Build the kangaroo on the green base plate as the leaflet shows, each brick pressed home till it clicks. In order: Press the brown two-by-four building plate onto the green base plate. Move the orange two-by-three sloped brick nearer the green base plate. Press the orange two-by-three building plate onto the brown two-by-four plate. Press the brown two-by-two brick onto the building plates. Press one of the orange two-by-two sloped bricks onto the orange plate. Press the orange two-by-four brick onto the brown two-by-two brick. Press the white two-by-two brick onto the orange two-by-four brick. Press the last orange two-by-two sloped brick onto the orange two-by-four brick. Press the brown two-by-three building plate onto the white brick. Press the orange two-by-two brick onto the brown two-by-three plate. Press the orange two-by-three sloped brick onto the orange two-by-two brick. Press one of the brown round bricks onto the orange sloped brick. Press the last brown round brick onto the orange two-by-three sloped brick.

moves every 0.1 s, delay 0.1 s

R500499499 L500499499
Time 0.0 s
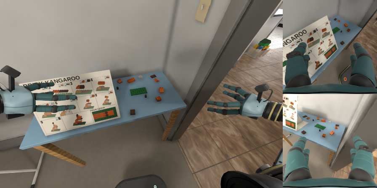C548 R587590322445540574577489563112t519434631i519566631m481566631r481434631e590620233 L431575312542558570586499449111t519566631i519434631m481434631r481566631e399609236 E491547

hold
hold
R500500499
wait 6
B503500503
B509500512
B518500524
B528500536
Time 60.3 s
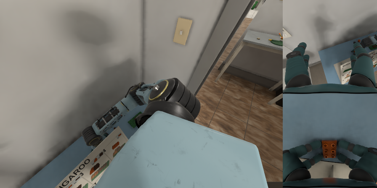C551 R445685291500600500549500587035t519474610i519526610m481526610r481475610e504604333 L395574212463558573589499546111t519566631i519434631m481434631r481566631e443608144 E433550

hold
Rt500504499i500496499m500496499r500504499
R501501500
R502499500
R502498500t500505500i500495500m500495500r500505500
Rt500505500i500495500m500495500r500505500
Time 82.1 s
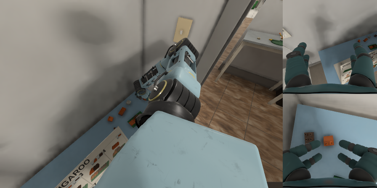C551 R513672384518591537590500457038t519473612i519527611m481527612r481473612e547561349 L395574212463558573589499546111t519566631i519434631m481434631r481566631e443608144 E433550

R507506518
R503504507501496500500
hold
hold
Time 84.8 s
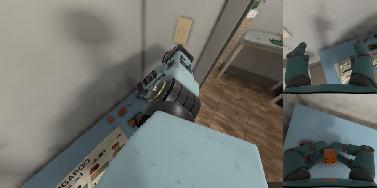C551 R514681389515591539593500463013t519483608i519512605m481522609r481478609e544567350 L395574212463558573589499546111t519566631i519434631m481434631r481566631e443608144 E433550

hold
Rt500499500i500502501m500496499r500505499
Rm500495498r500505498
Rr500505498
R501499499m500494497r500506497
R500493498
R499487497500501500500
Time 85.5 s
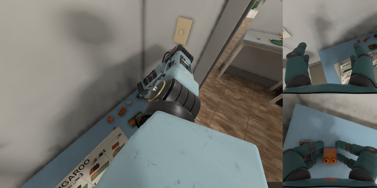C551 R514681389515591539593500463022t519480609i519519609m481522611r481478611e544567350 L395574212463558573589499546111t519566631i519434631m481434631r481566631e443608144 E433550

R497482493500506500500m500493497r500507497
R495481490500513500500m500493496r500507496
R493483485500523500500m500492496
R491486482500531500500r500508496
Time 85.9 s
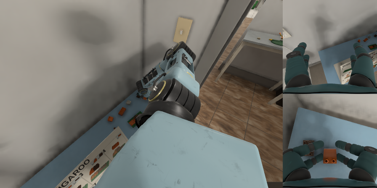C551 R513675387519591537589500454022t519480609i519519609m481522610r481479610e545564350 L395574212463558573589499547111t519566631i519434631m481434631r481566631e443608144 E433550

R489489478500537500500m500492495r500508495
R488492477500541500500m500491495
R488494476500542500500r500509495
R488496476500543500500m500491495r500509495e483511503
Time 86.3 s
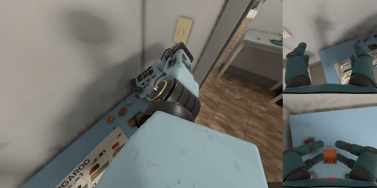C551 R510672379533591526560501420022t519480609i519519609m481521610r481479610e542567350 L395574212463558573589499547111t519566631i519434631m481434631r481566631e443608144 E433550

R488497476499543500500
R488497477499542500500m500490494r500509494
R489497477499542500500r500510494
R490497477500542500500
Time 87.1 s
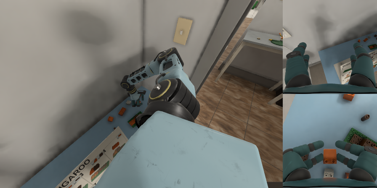C551 R502670363539591485463501407022t519480609i519519609m481521610r481479610e536571351 L395574212463558573589499546111t519566631i519434631m481434631r481566631e443608144 E433550

R490497477499543500500m500488493
R491497477500542500500
R492497477500542501500r500512493
R491497477500542501500m500488492
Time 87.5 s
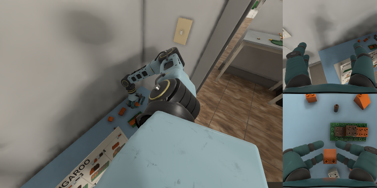C551 R498670354527591468422501438022t519480609i519519609m481521610r481479610e538570351 L395574212463558573589499546111t519566631i519434631m481434631r481566631e443608144 E433550

R491497476500542501500m500487492
R491497476499543501500r500512492
R491497476499543501500r500513492
R491497475500543501500
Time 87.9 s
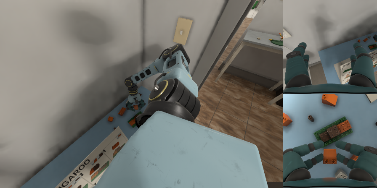C551 R494669346507591459401500484022t519480609i519519609m481521610r481479610e543565350 L395574212463558573589499546111t519566631i519434631m481434631r481566631e443608144 E433550

R491497474500542501500m500486492
R491498474500542501500m500486491
R490499474500542501500r500514492
R491500474500541501500
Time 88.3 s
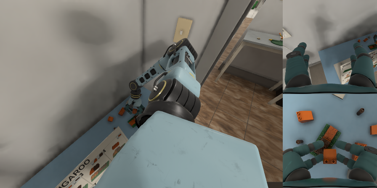C551 R490668338486591461406501535022t519480609i519519609m481521610r481479610e547560349 L395574212463558573589499546111t519566631i519434631m481434631r481566631e443608144 E433550

R491501476500535501500m500485491r500514491
R493503478500528501500
R494507483500517501500r500515491
R495510487
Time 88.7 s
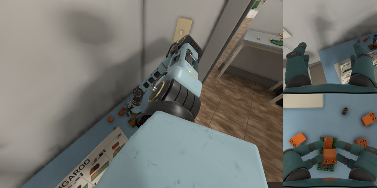C551 R486669330472591470428500569022t519480609i519519609m481521610r481479610e548558349 L395574212463558573589499546111t519566631i519434631m481434631r481566631e443608144 E433550

R497509492500503501500m500485490
hold
Rm500484490r500516490
hold
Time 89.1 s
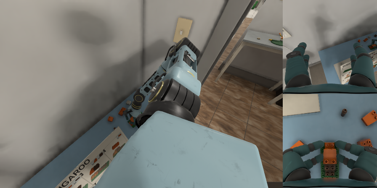C551 R485672328470591472431500573022t519480609i519519609m481521610r481479610e547561349 L395574212463558573589499546111t519566631i519434631m481434631r481566631e443608144 E433550

hold
R501504499499499501500
R501510499m500484489
R501512500499498501500m500483489
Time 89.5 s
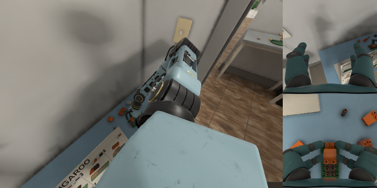C551 R485673328469591471431500572022t519480609i519519609m481521610r481479610e547562349 L395574212463558573589499546111t519566631i519434631m481434631r481566631e443608144 E433550

R501511500r500517489
R502508501
R501507500
R501505500
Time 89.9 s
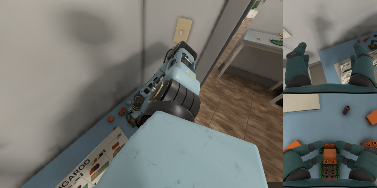C551 R485677328469590470430500571022t519480609i519519609m481521610r481479610e546564349 L395574212463558573589499546111t519566631i519434631m481434631r481566631e443608144 E433550

R501505500
R501505499m500482488r500518488
R501507499
R501508499
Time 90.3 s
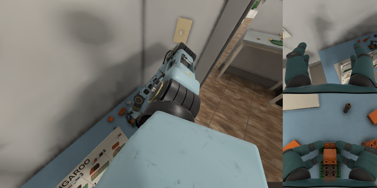C551 R485678328469590470430500571022t519480609i519519609m481520609r481479609e545566350 L395574212463558573589499546111t519566631i519434631m481434631r481566631e443608144 E433550

R500509498
Rm500482488
R501507499r500519489
hold
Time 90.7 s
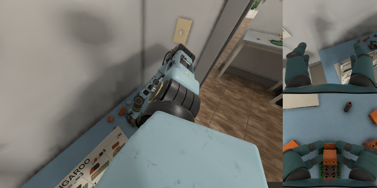C551 R485679329470591471430500571022t519480609i519519609m481520608r481480608e545567350 L394574212463558573589499546111t519566631i519434631m481434631r481566631e443608145 E433550

Rm500481489
hold
Rt500494500i500506501m500486492r500514492
R501503499t500492502i500508502m500488495r500512495
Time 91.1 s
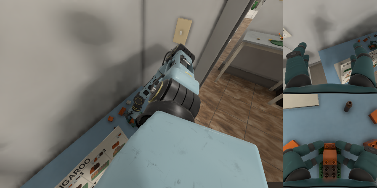C551 R485679329470591471430500571023t519480609i519519609m481520608r481480608e545567350 L394575212463558573589499546111t519566631i519434631m481434631r481566631e443608145 E433550

R500500499500500500500m500489496r500511497
R500499500m500490498r500510498
Ri500502501m500491498r500509498
Rm500492498r500509498
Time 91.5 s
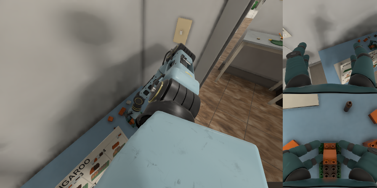C551 R485679328470591471430500571037t519473611i519526611m481521610r481479610e545566350 L394574212463558573589499546111t519566631i519434631m481434631r481566631e443608144 E433550

Rm500493497r500508498
Rm500494498r500507498
Rm500496498r500506498
Rm500497499r500505499
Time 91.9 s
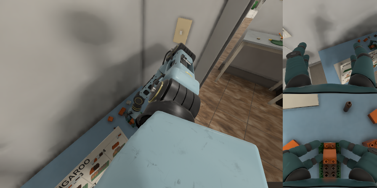C551 R485679329470591471430500571038t519473611i519527611m481522610r481478610e545566350 L394574212463558573589499546111t519566631i519434631m481434631r481566631e443608144 E433550

Rm500498499r500504499
Rm500499499r500503499
Rr500502500
Rm500501500r500501500
Rr500499500
Rm500502501r500498500
Rm500502501
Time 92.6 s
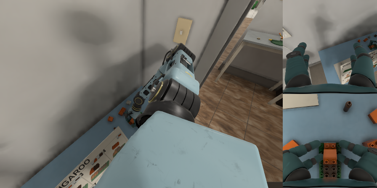C551 R485679328470591471430500571038t519473611i519527611m481523610r481477611e545566349 L394574212463558573589499546111t519566631i519434631m481434631r481566631e443608144 E433550

Rm500502501r500498501
R501499499m500503501r500497501
R501493499r500497501
R500487500
R497478503501499499500
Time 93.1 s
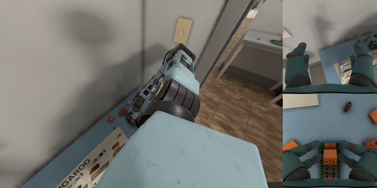C551 R485678328470591471430500571038t519473611i519527611m481526612r481474612e546565349 L395574212463558573589499546111t519566631i519434631m481434631r481566631e443608144 E433550

R494473507502497498500r500499500
R487478515505493495500
R480489524509490492500
R471501535514486489500
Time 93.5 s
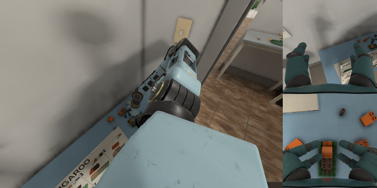C551 R482670332475593473426500568038t519473611i519527611m481527612r481473612e546562350 L395574212463558573589499547111t519566631i519434631m481434631r481566631e443608144 E433550

R466508543517483487500
R466511544519482487500e462533504
R469512539519483489500e462530502
R477511528515487492500
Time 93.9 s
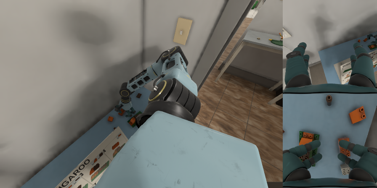C551 R472673346493599488414500551038t519473611i519527612m481527612r481473612e535573351 L395574212463558573589499547111t519566631i519434631m481434631r481566631e443608144 E433550

R486510517511491495500
R493507508507495497500
hold
hold
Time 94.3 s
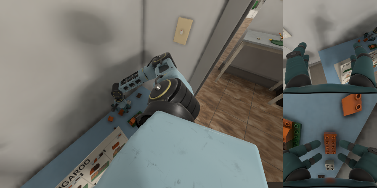C551 R467676352500600499409500542038t519473611i519527611m481527612r481473612e530577351 L395574212463558573589499546111t519566631i519434631m481434631r481566631e443608144 E433550

hold
hold
R501505499
R502510499500499500500
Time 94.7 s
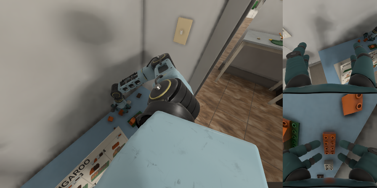C551 R467677353500600500409500542038t519473611i519527611m481527612r481473612e529577350 L395574212463558573589499546111t519566631i519434631m481434631r481566631e443608144 E433550

R502515499
R501516499
R501515499
R500511499
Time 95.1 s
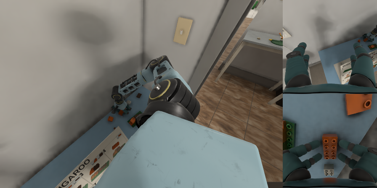C551 R467682352500600500409501541038t519473611i519527611m481527612r481473612e528580350 L395574212463558573589499546111t519566631i519434631m481434631r481566631e443608144 E433550

hold
R501502499
hold
R501500500
hold
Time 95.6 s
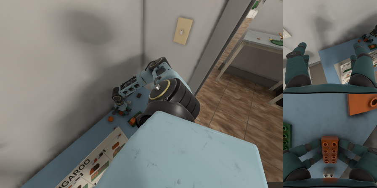C551 R467684352500600500409500541038t519473611i519527612m481527612r481473612e527581349 L395574212463558573589499546111t519566631i519434631m481434631r481566631e443608144 E433550

Rt500503498i500497498m500497498r500503498
Ri500492498m500493498r500508498
Rt500503498i500497498m500495498r500505498
Rt500503499i500498499m500498499r500502499
Rt500505500i500499499m500499499r500501499
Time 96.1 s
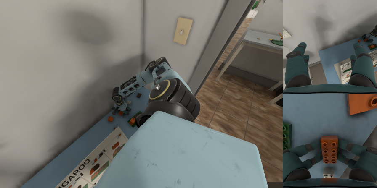C551 R467684352500600500409500541031t519476609i519523610m481523610r481477610e527581349 L395574212463558573589499546111t519566631i519434631m481434631r481566631e443608144 E433550

Rt500502499i500496498m500495498r500505498
Rt500505496i500488493m500488493r500512493
Rt500509493i500483489m500482489r500517489
Rm500484489
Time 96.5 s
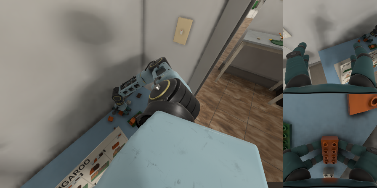C551 R467684353500600500409500541027t519478608i519521609m481521609r481479609e527581349 L395574212463558573589499546111t519566631i519434631m481434631r481566631e443608144 E433550

Rt500508495i500486491m500485490
Rt500507496i500487492m500486491r500515491
hold
Rr500514491
hold
R501498499
R501493499
R502487499
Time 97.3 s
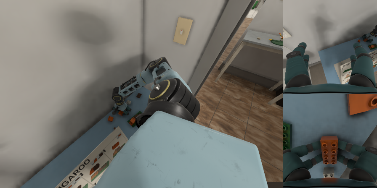C551 R467684352500600500409500541026t519478608i519520608m481521609r481479609e527581349 L395574212463558573589499546111t519566631i519434631m481434631r481566631e443608144 E433550

R507478496
R514473492500502501500
R527474484500508501500
R540480478500514500500
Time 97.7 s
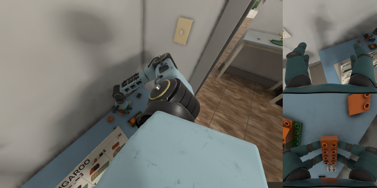C551 R471675350499600501410499544026t519478608i519520608m481521609r481479609e534575351 L395574212463558573589499546111t519566631i519434631m481434631r481566631e443608144 E433550

R550485473499520499500
R552488472499523500500i500488493
R547493474499522500500
R538499478499518500500
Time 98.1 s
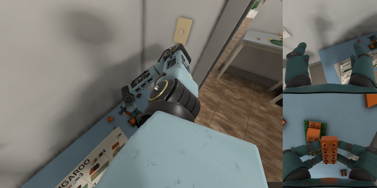C551 R488671341499600501424499565026t519478608i519520608m481521609r481479609e544564350 L395574212463558573589499546111t519566631i519434631m481434631r481566631e443608144 E433550

R526507485499511499500
R514511492
R507510496
hold
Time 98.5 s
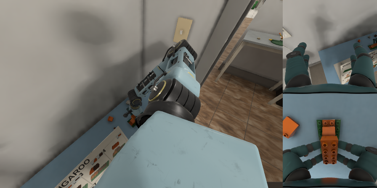C551 R494674338500600500430500572026t519478608i519520608m481521609r481479609e546563350 L394574212463558573589499546111t519566631i519434631m481434631r481566631e443608144 E433550

hold
hold
hold
R500502501501500499500
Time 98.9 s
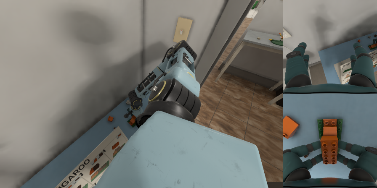C551 R495674337500600500430500572026t519478608i519520608m481521609r481479609e546563350 L395574212463558573589499546111t519566631i519434631m481434631r481566631e443608144 E433550

R500504501
R500505501501501499500
R501504500
R501505500501500500500
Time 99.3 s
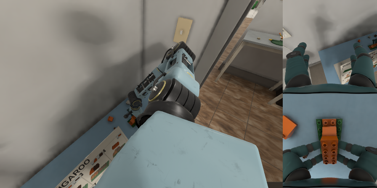C551 R495676338501600501431500572026t519478608i519520608m481521609r481479609e545565350 L395574212463558573589499546111t519566631i519434631m481434631r481566631e443608144 E433550

R501507500
R501510500
R501512500
hold
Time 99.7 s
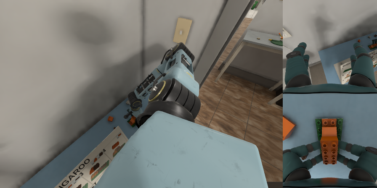C551 R494677339501600502431499572025t519478607i519520608m481520608r481479608e544566350 L394574212463558573589499546111t519566631i519434631m481434631r481566631e443608145 E433550

R501509500t500508496i500487492m500486491r500515491
hold
Ri500486492m500485491r500516491
hold
R501508500t500507496i500489494m500488493r500512493
R501504500t500502499i500496498m500496498r500504498
R500500499t500499500i500501500m500501500r500499500
Rt500498501i500503500m500503500r500497500
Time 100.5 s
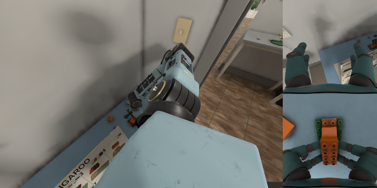C551 R494677338501600501431500572027t519478607i519521607m481521608r481478608e544566350 L394574212463558573589499546111t519566631i519434631m481434631r481566631e442608145 E433550

R500500499t500497502i500503501m500503501r500497501
Rt500496504i500505504m500505504r500496504
Rt500495504i500505504r500496504
Rt500498502i500503503m500503502
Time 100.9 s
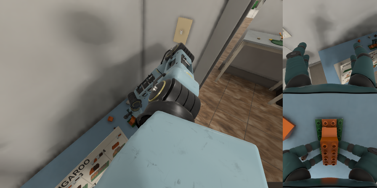C551 R494677338501600501431500572035t519474610i519525609m481525610r481475610e544566350 L395574212463558573589499546111t519566631i519434631m481434631r481566631e443608144 E433550

R501499500r500499501
hold
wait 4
R501493499
R500485500
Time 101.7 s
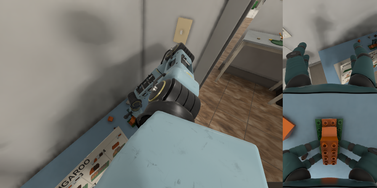C551 R495677338501600501431500572038t519473612i519527611m481527611r481473612e544565350 L395574212463558573589499546111t519566631i519434631m481434631r481566631e443608144 E433550

R497474504499503502500
R494468510497507503500
R489474520495515506500
R484484528493523509500
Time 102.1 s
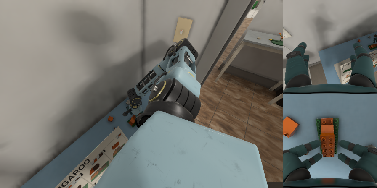C551 R493668340499600500434499575038t519473612i519527611m481527611r481473612e548558349 L395574212463558573589499546111t519566631i519434631m481434631r481566631e443608144 E433550

R479496537492530513500
R477502542492535516500
R476506543494537518500
R477507543496538519500
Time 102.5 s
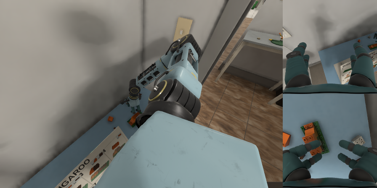C551 R485667353482598493466500594038t519473612i519527611m481527611r481473612e548558349 L395574212463558573589499546111t519566631i519434631m481434631r481566631e443608144 E433550

R477508542499538519500
R477509541500538519500
R479509537502535518500
R483509531504531516500
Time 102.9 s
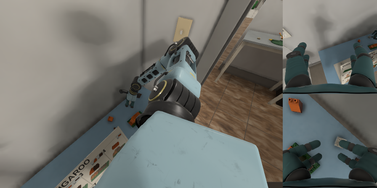C551 R476670368461592504511500599038t519473612i519527611m481527611r481473612e546562350 L395574212463558573589499546111t519566631i519434631m481434631r481566631e443608144 E433550

R488508521504523512500
R492508511503515509500
R496505505502508505500
R498502501501504503500
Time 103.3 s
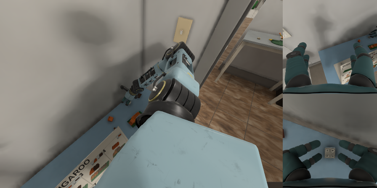C551 R472673375452585519537500593038t519473612i519527611m481527611r481473612e544566350 L395574212463558573589499546111t519566631i519434631m481434631r481566631e443608144 E433550

R499500500
hold
hold
R501504499
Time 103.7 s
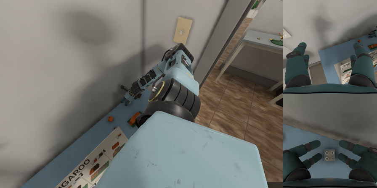C551 R472673376451585521539500592038t519473612i519527611m481527611r481473612e544566350 L395574212463558573589499546111t519566631i519434631m481434631r481566631e443608144 E433550

R501509498
R501514498
R500516499
R500515499
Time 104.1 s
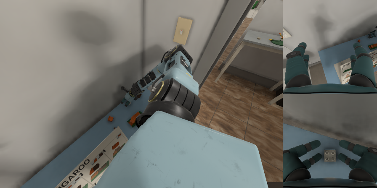C551 R472677375451585521539500592038t519473612i519527611m481527611r481473612e543570350 L395574212463558573589499546111t519566631i519434631m481434631r481566631e443608144 E433550

R501512499
hold
R501502499
hold
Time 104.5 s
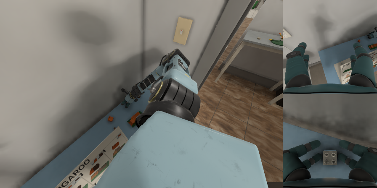C551 R472681375451585520539500592038t519473612i519527611m481527611r481473612e542572349 L395574212463558573589499546111t519566631i519434631m481434631r481566631e443608144 E433550

hold
Rt500508498i500497498m500497498r500508498
hold
Rt500502498m500497498r500504498
Rt500502499i500497499m500496499r500503499
